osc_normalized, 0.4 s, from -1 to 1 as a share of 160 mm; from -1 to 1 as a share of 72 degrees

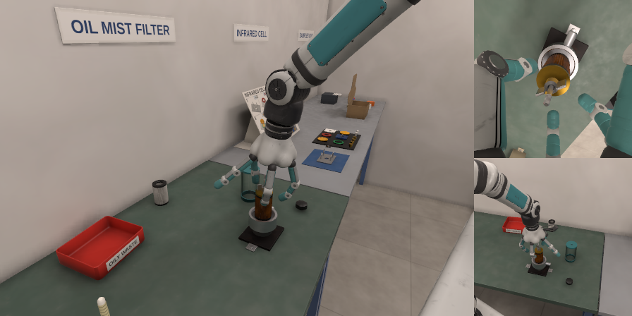R 528 47 148, 16 2 -99, -96 23 -15, 70, tips 0 -43 146, 112 -36 129, 25 35 147, -25 35 147, -112 -37 130. Base. Camera 152 486 483, 67 -62 -40, -67 -74 1

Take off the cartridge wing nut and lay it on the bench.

[0.052, -0.032, 0.027, -0.001, 0.113, -0.074, 0.12, 0.000, 0.000, 0.000, 0.000, 0.000, 0.000, 0.000, 0.000, 0.000, 0.000, 0.000, 0.000, 0.000, 0.000, 0.000, 0.000, 0.000, 0.000]
